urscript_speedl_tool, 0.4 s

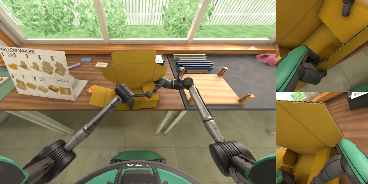R 79 454 394, -88 40 -26, -18 24 96, 96, tips 15 -11 123, 21 106 124, 4 107 125, -13 107 122, -28 104 102. L -41 500 273, 0 97 -24, 4 -24 -97, 0, tips 14 -39 123, 20 -52 124, 3 -51 122, -12 -50 120, -27 -52 109. Base. Head 0 45. Camera 1300, 0 79 62, 100 0 0

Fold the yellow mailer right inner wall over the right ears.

speedl(in_tool([0.000, 0.000, 0.000, 0.00, 0.00, 0.00]), a=5) # right
rq_move(0) # right
set_thumb([0.015, -0.002, 0.001]) # right
set_index([0.000, 0.000, 0.000]) # right
set_middle([0.000, 0.000, 0.000]) # right
set_ring([0.000, 0.000, 0.000]) # right
set_little([0.000, 0.000, 0.000]) # right
speedl(in_tool([0.001, 0.002, -0.006, 0.00, 0.00, 0.00]), a=5) # left
rq_move(255) # left
set_thumb([-0.018, 0.096, 0.054]) # left
set_index([0.000, -0.048, 0.024]) # left
set_middle([-0.005, -0.024, 0.013]) # left
set_ring([-0.001, -0.009, 0.003]) # left
set_little([0.000, -0.003, 0.000]) # left
set_base([0.000, 0.000, 0.000])
set_head([0.00, 0.00])
